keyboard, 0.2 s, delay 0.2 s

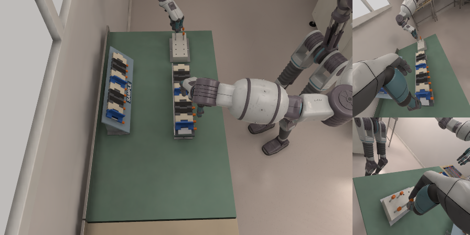R 8 1154 1279, 0 100 0, 60 0 -80, 0, tips 21 45 152, 24 72 154, 9 54 83. L 80 1013 700, 0 100 0, 39 0 -92, 94, tips 21 0 153, 30 -115 155, 6 -115 155. Base. Camera 1282, 1 85 53, 100 -1 0

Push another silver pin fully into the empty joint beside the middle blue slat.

R> d13 r8 s22 i3 q3 j3 middle 0 2 -1
